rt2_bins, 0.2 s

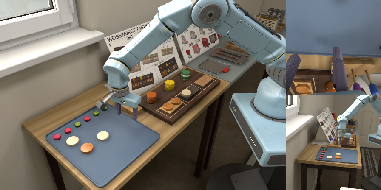R 648 6 81, 3 1 -100, 89 -45 2, 57. Camera 586 703 647, -3 -82 -57, -100 3 0

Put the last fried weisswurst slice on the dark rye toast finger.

0 157 149 124 131 127 116 54
